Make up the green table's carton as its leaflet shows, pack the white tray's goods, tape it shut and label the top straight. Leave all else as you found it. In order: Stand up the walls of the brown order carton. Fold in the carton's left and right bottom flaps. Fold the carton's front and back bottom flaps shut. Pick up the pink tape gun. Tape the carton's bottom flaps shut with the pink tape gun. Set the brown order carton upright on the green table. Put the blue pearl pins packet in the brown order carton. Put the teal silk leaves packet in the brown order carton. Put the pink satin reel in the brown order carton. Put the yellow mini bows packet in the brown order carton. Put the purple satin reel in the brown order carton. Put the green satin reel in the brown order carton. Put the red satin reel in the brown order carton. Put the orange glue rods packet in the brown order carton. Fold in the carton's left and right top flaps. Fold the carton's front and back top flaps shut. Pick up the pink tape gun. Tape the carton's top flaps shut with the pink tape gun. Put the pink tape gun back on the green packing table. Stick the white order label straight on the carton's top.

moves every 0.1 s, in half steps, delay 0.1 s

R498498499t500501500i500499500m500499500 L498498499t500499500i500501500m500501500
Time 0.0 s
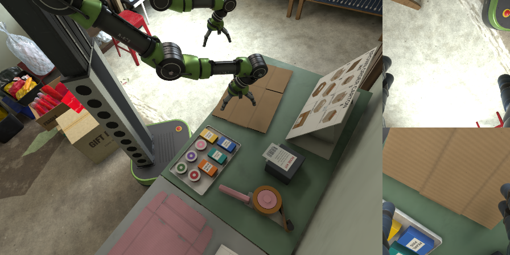C557 R522731420500600500599500514126t500425646i512574647m488574647e460643409 L504731538500600500401500486126t500575645i512426647m488426647e443644521

R496510484499492487500t500509500i500491500m500491500 L513504485495508488500t500491500i500509500m500509500
R490528462499480468500t500512500i500488500m500488500 L536514462488520469500t500488500i500512500m500512500
R482538441498470449500t500511500i500489500m500489500 L555520441482530453500t500489500i500511500m500511500
R475534428496464441500t500510499i500490499m500490499 L562522428479536444500t500489500i500511500m500511500
R466522424495460436500t500511500i500489500m500489500 L566518423478538440500t500489500i500511500m500511500
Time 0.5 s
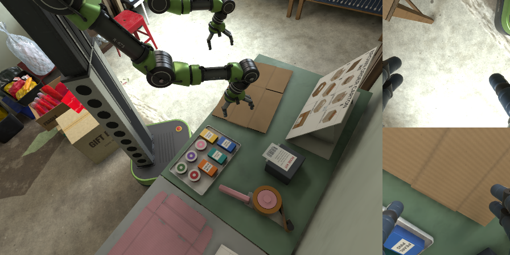C557 R521736413522598500594479527103t500439646i512559647m488559647e443651405 L512734530520598490402520499104t500561646i512440647m488440647e438646518

R458510423494460436500t500511500i500489500m500489500 L564516421478538438500t500489500i500511500m500511500
R445502424489458437500t500512500i500488500m500488500 L567512417479538436500t500489500i500511500m500511500
R434498425487458438500t500511500i500489500m500489500 L566510417479538436500t500489500i500511500m500511500
R440496441487466451500t500511500i500489500m500489500 L553506432484530447500t500489500i500511500m500511500
R461496464490478468500t500511500i500488500m500488500 L531500457t500489500i500511500m500511500
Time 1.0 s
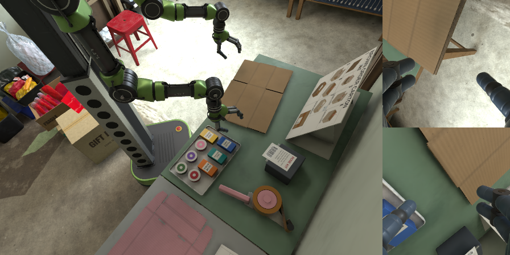C557 R511737398559581507566447553069t500456646i512542647m488542647e407657400 L526736513552579467421559517070t500544646i512457647m488457647e432650515

Rt500512500i500488500m500488500 L514498481494508484500t500489500i500512500m500512500
R495498496t500512500i500488500m500488500 L504500495t500488500i500512500m500512500
Rt500512500i500488500m500488500 Lt500488500i500512500m500512500
Rt500509500 Lt500487500i500513500m500513500
Rt500510497i500492498m500492498 Lt500494498i500505499m500505499
